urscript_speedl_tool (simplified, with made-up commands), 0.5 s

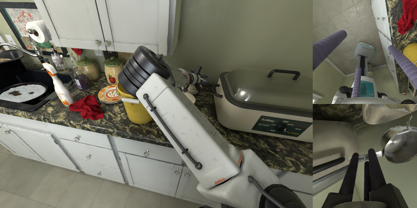R 310 422 750, 79 34 51, -61 49 62, 29. L -546 205 319, 0 100 0, 39 0 92, 116. Camera 571, 0 64 77, 100 0 0

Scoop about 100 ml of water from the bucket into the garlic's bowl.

right: speedl(in_tool([0.000, 0.000, 0.002, 0.00, 0.00, 0.00]), a=5)
right: rq_move(255)
left: speedl(in_tool([0.000, 0.000, 0.000, 0.00, 0.00, 0.00]), a=5)
left: rq_move(0)
